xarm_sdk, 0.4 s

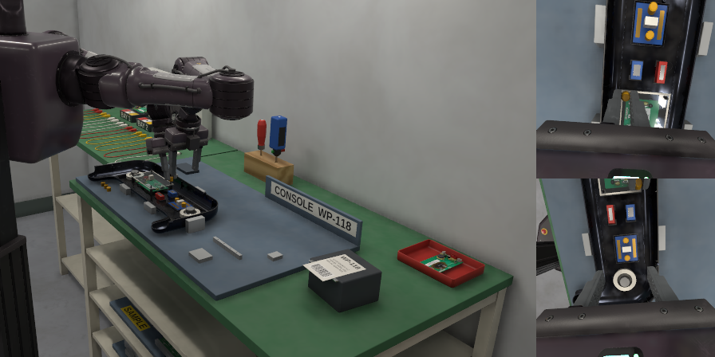R 333 -301 145, 10 14 -98, 81 -58 0, 62. L 445 -202 71, -15 -21 -97, -81 58 0, 12. Base. Camera -1024 -943 664, 90 26 -34, 29 -95 4
right.set_servo_cartesian([332.8, -300.8, 144.6, 180.0, -10.0, 54.4])
right.set_gripper_position(477)
left.set_servo_cartesian([445.4, -201.7, 70.9, -179.8, -15.1, -125.6])
left.set_gripper_position(92)
base.move(0.0, 0.0, 0.0)

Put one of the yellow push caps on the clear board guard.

right.set_servo_cartesian([332.9, -300.9, 144.6, 180.0, -10.0, 54.4])
left.set_servo_cartesian([445.5, -201.0, 60.9, -179.9, -15.1, -125.6])
left.set_gripper_position(0)
base.move(-0.1, -0.2, 0.0)
